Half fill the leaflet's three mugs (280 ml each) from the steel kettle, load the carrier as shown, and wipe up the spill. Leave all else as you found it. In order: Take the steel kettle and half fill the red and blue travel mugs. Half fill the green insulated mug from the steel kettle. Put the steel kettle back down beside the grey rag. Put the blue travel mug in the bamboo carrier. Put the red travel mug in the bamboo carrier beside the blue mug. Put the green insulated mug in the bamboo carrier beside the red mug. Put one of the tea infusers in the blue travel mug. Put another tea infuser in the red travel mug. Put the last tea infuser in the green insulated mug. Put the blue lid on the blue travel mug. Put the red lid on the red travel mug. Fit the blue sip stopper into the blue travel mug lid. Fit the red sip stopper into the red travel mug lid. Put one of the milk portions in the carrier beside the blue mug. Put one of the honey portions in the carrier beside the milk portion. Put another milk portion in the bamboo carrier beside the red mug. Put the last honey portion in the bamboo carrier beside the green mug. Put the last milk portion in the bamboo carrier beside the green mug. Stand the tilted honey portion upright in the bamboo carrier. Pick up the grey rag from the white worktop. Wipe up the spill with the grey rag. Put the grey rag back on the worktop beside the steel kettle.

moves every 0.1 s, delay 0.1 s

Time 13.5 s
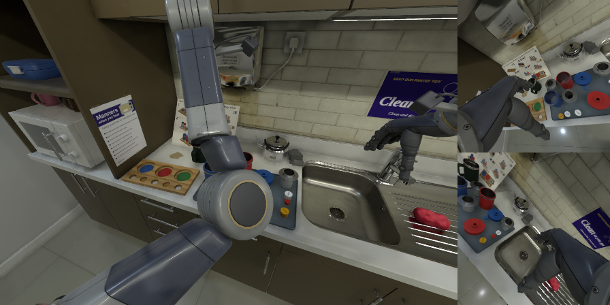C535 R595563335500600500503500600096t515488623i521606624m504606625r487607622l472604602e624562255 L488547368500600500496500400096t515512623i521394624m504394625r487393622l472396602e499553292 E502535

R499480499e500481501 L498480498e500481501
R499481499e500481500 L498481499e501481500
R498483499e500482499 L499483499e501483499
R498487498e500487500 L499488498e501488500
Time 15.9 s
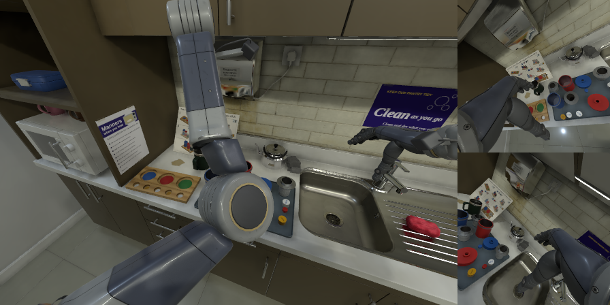C535 R592571346485592536492463592096t515488623i521606624m504606625r487607622l472604602e613597262 L488548368500600500496500400096t515512623i521394624m504394625r487393622l472396602e500553292 E502535

R506515505512503504500e471543502
R509517503511504503500e468542500
R511521500509506503500e465540497
R512526497508508502500e462538494
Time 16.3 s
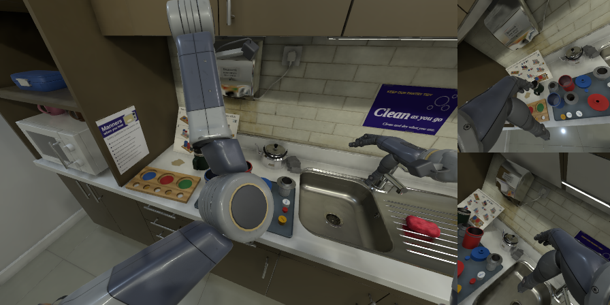C535 R595577349483585550498449586096t515488623i521606624m504606625r487607622l472604602e604611262 L488548368500600500496500400096t515512623i521394624m504394625r487393622l472396602e500553292 E502535

R514530494506509501500e461535491
R515533491504510501500e460531489
R515536488502511500500e460527486
R514539484500511499500e460523484
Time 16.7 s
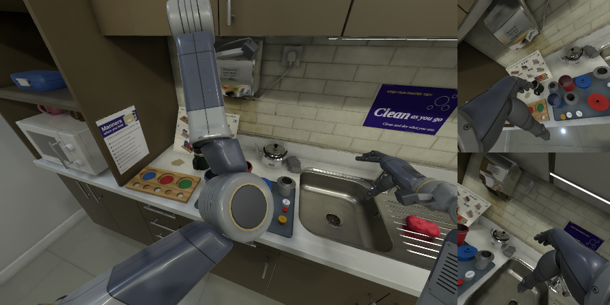C535 R603591346489580558512443581096t515488623i521606624m504606625r487607622l472604602e587627258 L488548368500600500496500400096t515512623i521394624m504394625r487393622l472396602e500553292 E502535

R513540481498511499500e462519483
R512539479496510498500e464515483
R510539477494510497500e466511482
R508537476494509497500e469509482
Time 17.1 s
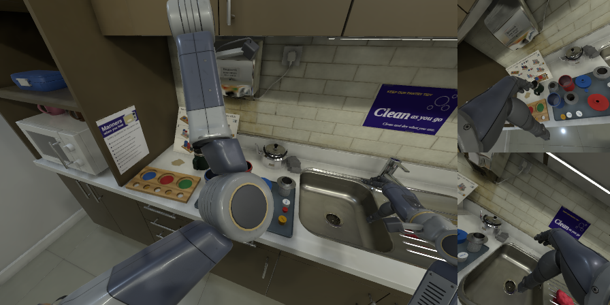C535 R610611337502584555525446581096t515488623i521606624m504606625r487607622l472604602e566637248 L488548368500600500497500400096t515512623i521394624m504394625r487393622l472396602e500553292 E502535

R507534475494508497500e472507482
R506531475493507497500e476504484
R505527476493506497500
R502522479494505497500
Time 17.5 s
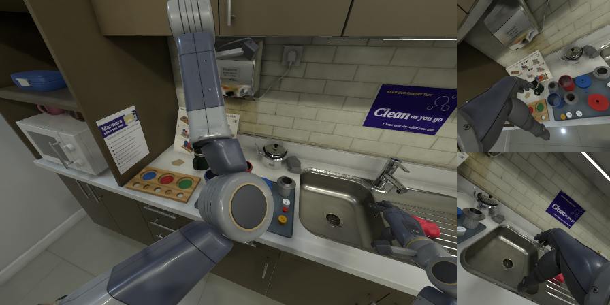C535 R613624327510588547531452582096t515488623i521606624m504606625r487607622l472604602e557639242 L488548368500600500496500400096t515512623i521394624m504394625r487393622l472396602e500553292 E502535

R501517483495504497500
R501512487495503498500
R501507491
R500504495
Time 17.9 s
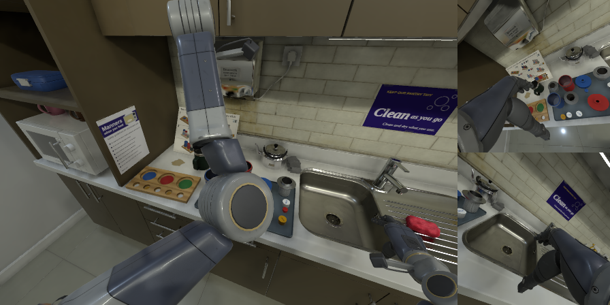C535 R614632320516591540534457584096t515488623i521606624m504606625r487607622l472604602e550639237 L488548368500600500496500400096t515512623i521394624m504394625r487393622l472396602e500553293 E502535

R499501497
hold
hold
hold
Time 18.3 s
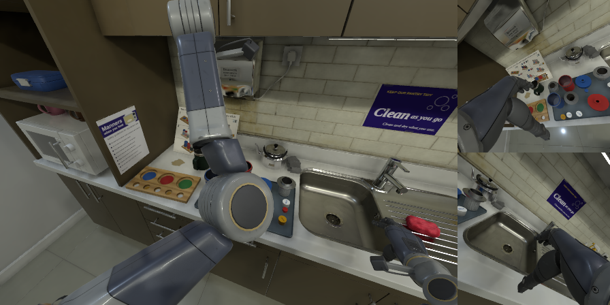C535 R614632320515591540534458584096t515488623i521606624m504606625r487607622l472604602e549639237 L488548368500600500496500400096t515512623i521394624m504394625r487393622l472396602e500553293 E502535

hold
hold
R498498499
hold
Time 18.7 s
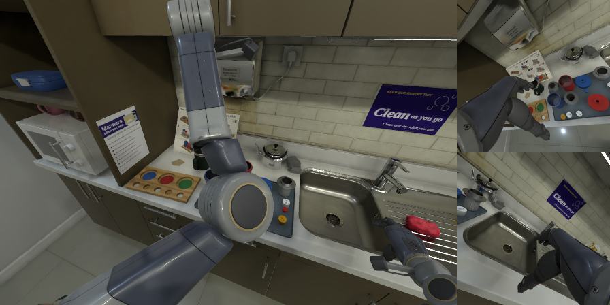C535 R614632320515591540534458584096t515488623i521606624m504606625r487607622l472604602e549639237 L488548368500600500496500400096t515512623i521394624m504394625r487393622l472396602e500553292 E502535

hold
hold
R499499498 L493510492502503502500
L488521485504506505500
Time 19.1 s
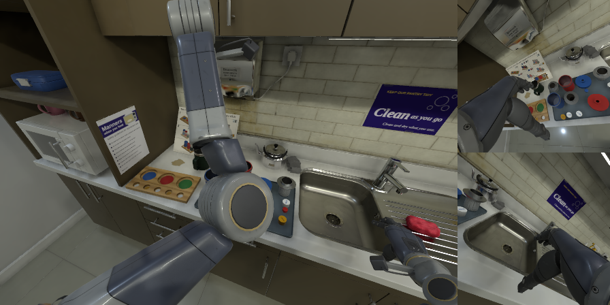C535 R614632320515591540534458584096t515488623i521606624m504606625r487607622l472604602e549639237 L487550367498600501495501400096t515512623i521394624m504394625r487393622l472396602e501555292 E502535

L485531479506508507500
R499499499 L482537476507510509500e512545485
L480541474507511510500e511547480
L480541474507511510500
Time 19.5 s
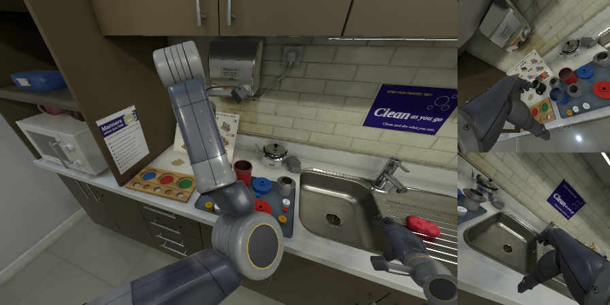C535 R614632319515591540534458584096t515488623i521606624m504606625r487607622l472604602e549639237 L481563359488599511482508402096t515512623i521394624m504394625r487393622l472396602e505569287 E502535

L479541474507511510500
L479541474507511510500
L480541474507511509500
L480542474507510509500
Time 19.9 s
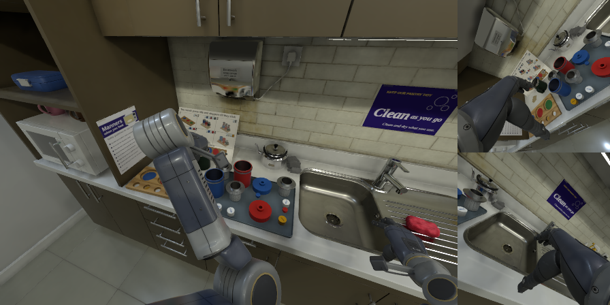C535 R614632320515591539534458584096t515488623i521606624m504606625r487607622l472604602e549639237 L472582349477594525464515408096t515512623i521394624m504394625r487393622l472396602e506591278 E502535

L479541474507510510500e484549469
L479541474507511510500e478548465
L480541474506511509500
L480539475506510509500
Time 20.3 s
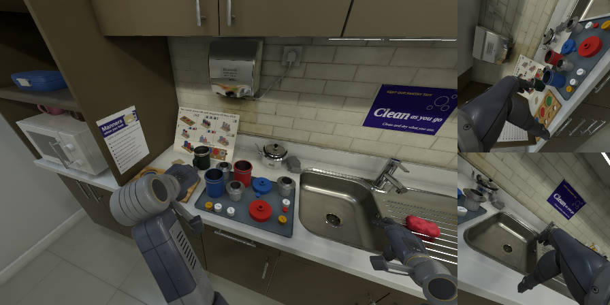C535 R614632320515591540534458584096t515488623i521606624m504606625r487607622l472604602e549639237 L462602337468585541445519419096t515512623i521394624m504394625r487393622l472396602e494618260 E502535

L484531480505508507500e461538457
L488522486504505505500e473522464
L491519488503504504500e473516467
L492519488502505504500e466516467
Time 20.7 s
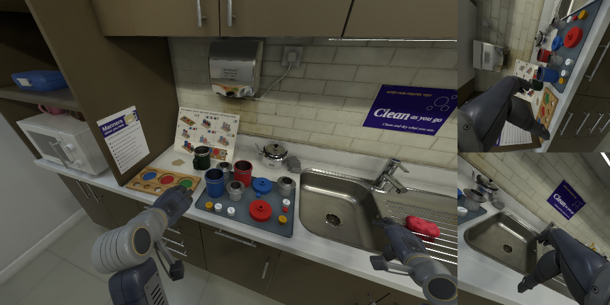C535 R614632320515591540534458584096t515488623i521606624m504606625r487607622l472604602e550639237 L457612331465580550437519425096t515512623i521394624m504394625r487393622l472396602e483629246 E502535

L492517489503505504500e470511467
L491515490503504503500e491500468
L491515490503504503500e517489471
L491515489502503504500e534480477
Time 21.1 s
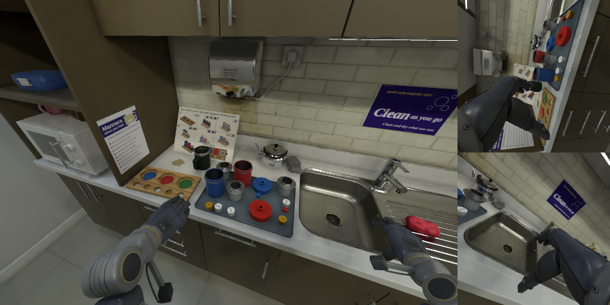C535 R614632320515591540534458584096t515488623i521606624m504606625r487607622l472604602e550639237 L454618328465575556430519431096t515512623i521394624m504394625r487393622l472396602e473634232 E502535

L494511492e528484487
L498504496500501501500e511493496
hold
hold
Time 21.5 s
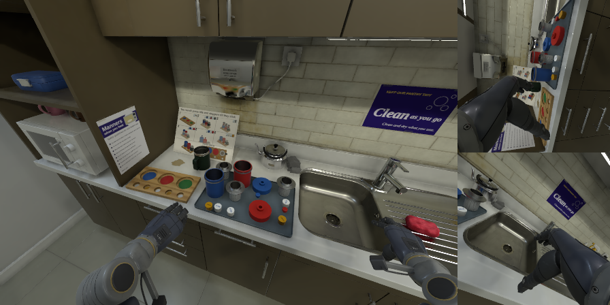C535 R614632320515591540534458584096t515488623i521606624m504606625r487607622l472604602e549639237 L452622325464573558428518433096t515512623i521394624m504394625r487393622l472396602e482628225 E502535

L498500499
hold
B501501499
B506506495
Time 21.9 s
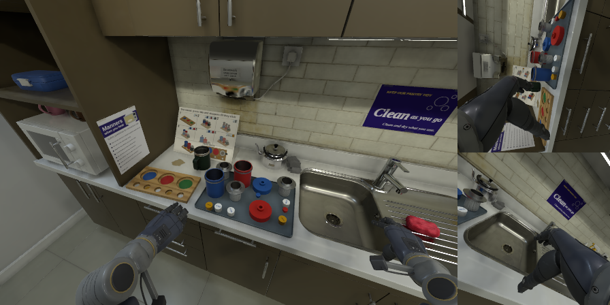C535 R614632320515591540534458584096t515488623i521606624m504606625r487607622l472604602e549639237 L452622326464573558428518433096t515512623i521394624m504394625r487393622l472396602e482628226 E502535

B514514490
B522521485
R495499503499500499500 B528528480
B534534475
